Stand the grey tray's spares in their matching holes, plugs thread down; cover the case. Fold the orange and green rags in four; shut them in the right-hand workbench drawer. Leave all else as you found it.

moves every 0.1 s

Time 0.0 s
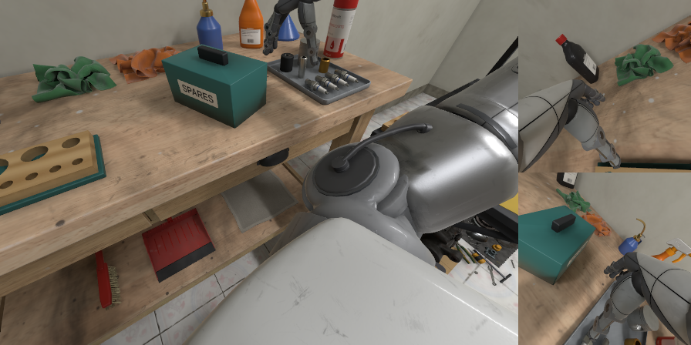C549 R518550386500600500421500561104t509490633i525612635m507613635r489613631e605500316 L388550331500600500579500439104t509510633i525388635m506387635r489387631e380512234 E448549

R500499499 L500499499
E509498
E533494
E566489
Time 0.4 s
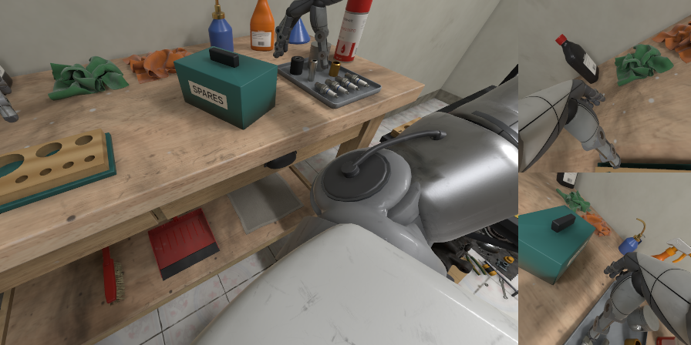C548 R529550384500600500425500566104t509490633i525612635m507613635r489613631e610500308 L395550339500600500575500434104t509510633i525388635m506387635r489387631e380512243 E452548

E598484
L500499498 E622480
E632478
E627478
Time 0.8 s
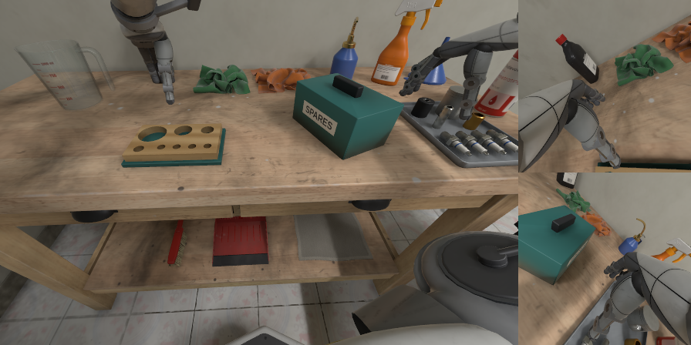C543 R599552351500600500467500594104t509490633i525612635m507613635r489613631e633501245 L460552377500600500533500406104t509510633i525388635m506387635r489387631e399514301 E481543

E607482
E574487
hold
hold
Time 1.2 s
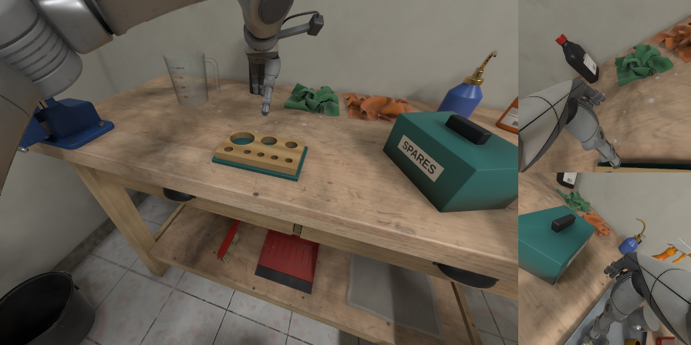C540 R631553314500600500498500600104t509490633i525612635m507613635r489613631e630502203 L507552383500600500502500400104t509510633i525388635m506387635r489387631e425515329 E499540

hold
hold
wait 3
R499497499 L499498499
R499494499e501495501 L499494499e501496501
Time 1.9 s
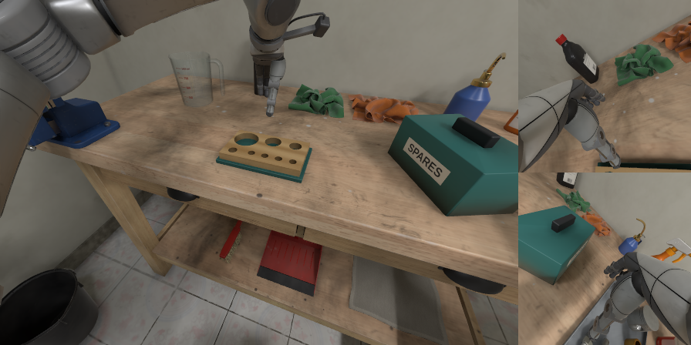C540 R632552313500600500499500600104t509490633i525612635m507613635r489613631e629502202 L509552383500600500501500400104t509510633i525388635m506387635r489387631e426514329 E500540

R499489498e501489501 L499489499e501490501
R499484498e501484501 L499484499e501485501
R499479499e501481502 L499479498e501481500
R499475499e501479503 L499475499e502479500
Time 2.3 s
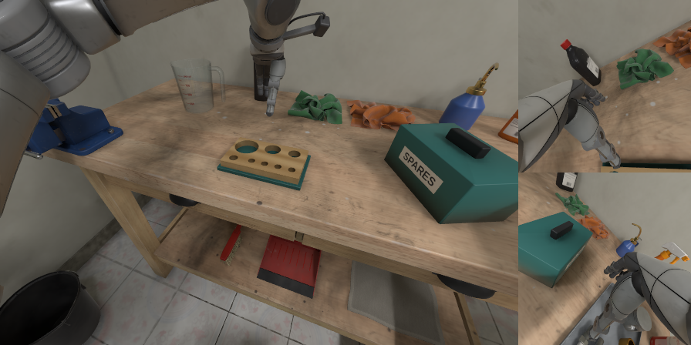C540 R632552313500600500499500600104t509490633i525612635m507613635r489613631e629502202 L509552382500600500501500400104t509510633i525388635m506387635r489387631e426514329 E500540

R499472499e501478502 L499472499e502478500
R499475499e501478502 L499475499e502478500
R499478499e501479502 L499478499e501479500
R499479499e501480502 L499479499e501481501
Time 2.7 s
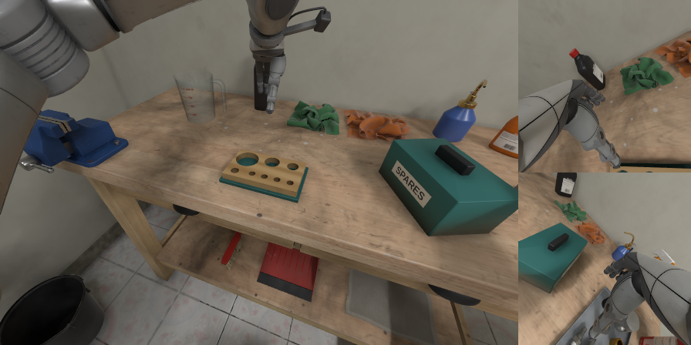C540 R632551313500600500499500600104t509490633i525612635m507613635r489613631e629502202 L509551383500600500501500400104t509510633i525388635m506387635r489387631e427514329 E500540

R499478499e501480502 L499479499e501481501
R499479499e501480502 L499480499e501481501
R499479499e501480502 L499479499e501480500
R499480499e502481502 L499479499e501481501
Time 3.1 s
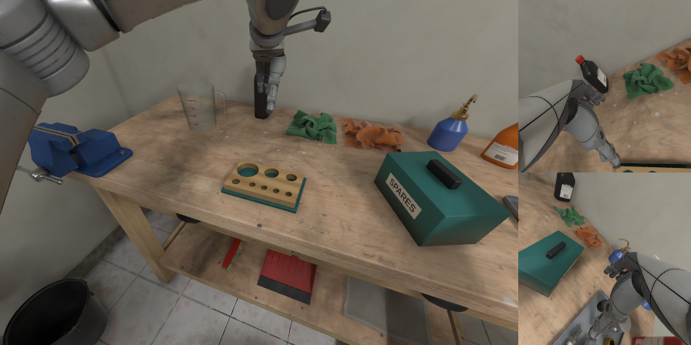C540 R632551313500600500499500600104t509490633i525612635m507613635r489613631e629502202 L509551383500600500501500400104t509510633i525388635m506387635r489387631e427514329 E500540

R499479499e502480502 L499479499e501481501
R498478499e501479502 L499479499e501480501
R499478499e501479502 L499478498e501480500
R499480499e501480502 L499480498e501481501
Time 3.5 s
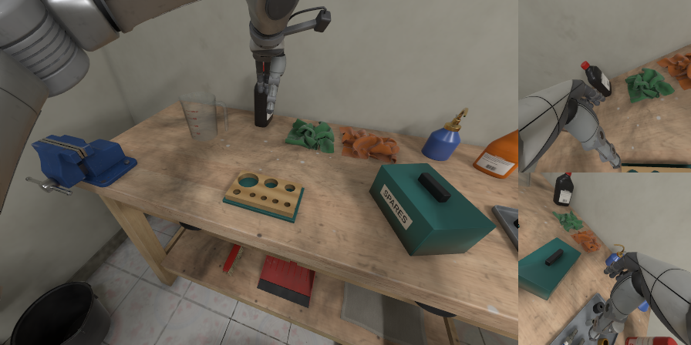C540 R632551313500600500499500600104t509490633i525612635m507613635r489613631e629502202 L509551382500600500501500400104t509510633i525388635m506387635r489387631e427514329 E500540

R499479499e501480502 L499479499e501481501
R499479499e501480502 L499480499e501481501
R499480499e501480502 L499480499e501481501
R499480498e502480502 L498480499e501481501
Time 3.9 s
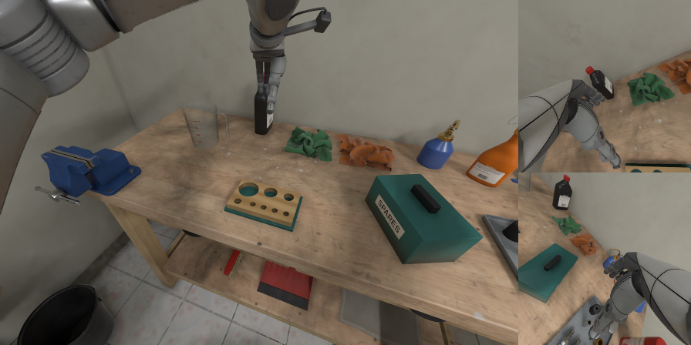C540 R632551313500600500499500600104t509490633i525612635m507613635r489613631e629502202 L509551382500600500501500400104t509510633i525388635m506387635r489387631e427514329 E500540

R499478498e502479502 L498478499e501480501
R498480499e502479502 L499480499e501481501
R498485499e502481502 L499485498e501484501
R499490499e502488502 L499491499e501490501
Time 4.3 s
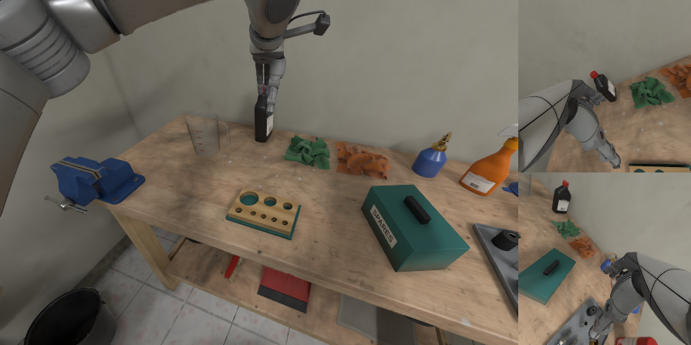C540 R631552313500600500499500600104t509490633i525612635m507613635r489613631e629502202 L509552382500600500501500400104t509510633i525388635m506387635r489387631e426514329 E500540

L499495499
hold
hold
hold
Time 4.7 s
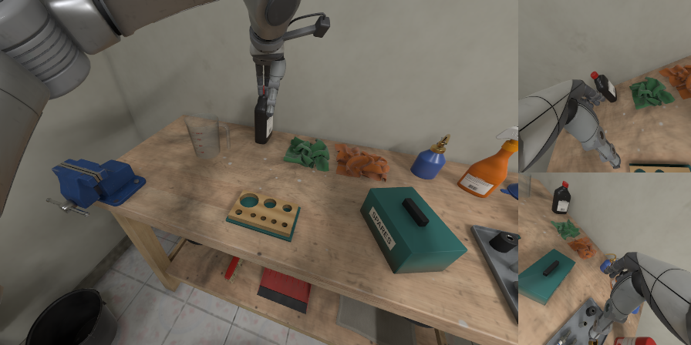C540 R631553313500600500499500600104t509490633i525612635m507613635r489613631e629502202 L509553382500600500501500400104t509510633i525388635m506387635r489387631e426514329 E500540

B499500499
B495496491
B486490475
B476484459
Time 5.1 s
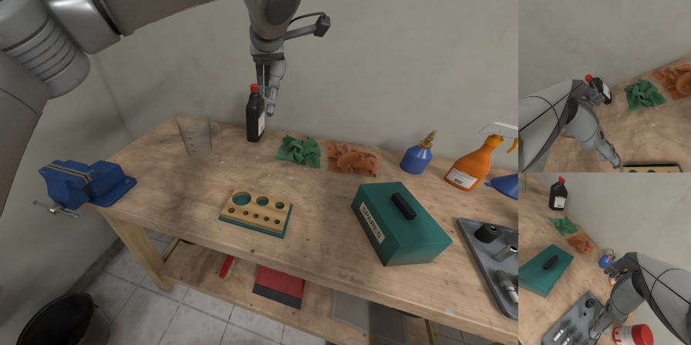C540 R632552312500600499499501600104t509490633i525612635m507613635r489613631e630502203 L509553382500600499501499400104t509510633i525388635m506387635r489387631e425514327 E500540

B467479446
B462476437
B461475434
B463476437
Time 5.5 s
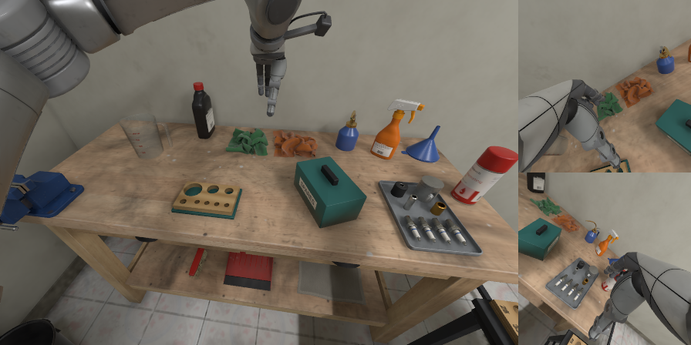C540 R631553312499600500499500600104t509490633i525612635m507613635r489613631e627503207 L509552382499600500500500400104t509510633i525388635m506387635r489387631e421514330 E500540

B467479444
B474484456
B484490472
B494496488
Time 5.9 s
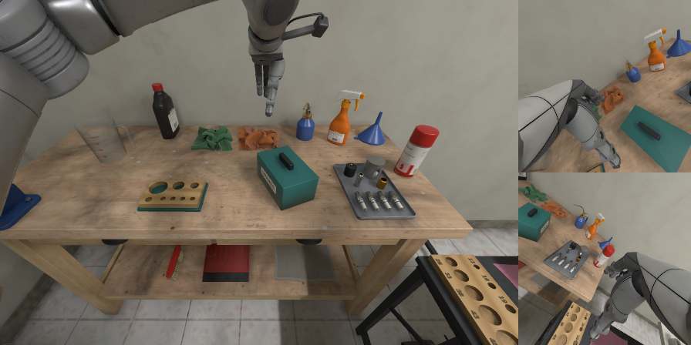C540 R631553313499600500499500600104t509490633i525612635m507613635r489613631e628502204 L508552383499600500501500400104t509510633i525388635m506387635r489387631e424515331 E500540

hold
hold
hold
hold
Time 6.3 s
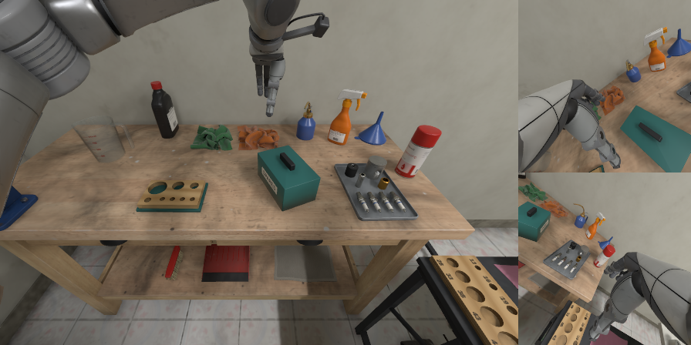C540 R632553313500600499499501600104t509490633i525612635m507613635r489613631e630502201 L509553382500600500501500400104t509510633i525388635m506387635r489387631e427515329 E500540

hold
hold
hold
hold
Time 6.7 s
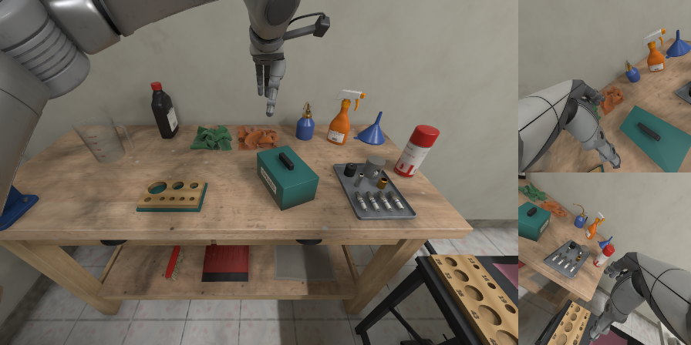C540 R631553313500600500499500600104t509490633i525612635m507613635r489613631e629502202 L509552382500600500501500400104t509510633i525388635m506387635r489387631e426514329 E500540

hold
E497501
E485504
E470508
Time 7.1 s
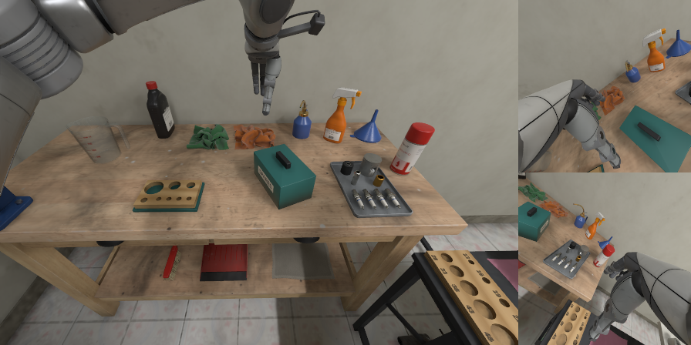C541 R629552317500600500496500600104t509490633i525612635m507613635r489613631e630502206 L504552383500600500504500400104t509510633i525388635m506387635r489387631e423514327 E498540

E465509
hold
hold
hold
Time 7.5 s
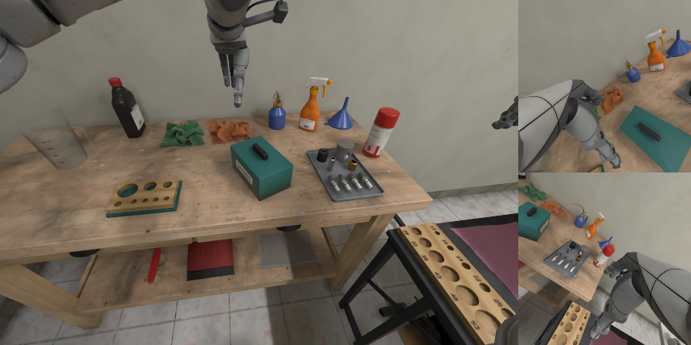C542 R619552330500600500486500599104t509490633i525612635m507613635r489613631e632502219 L488552382500600500514500401104t509510633i525388635m506387635r489387631e414514318 E492542

hold
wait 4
L501501498499500498500
L505504495498500495500
L511508493496500491500e499508503
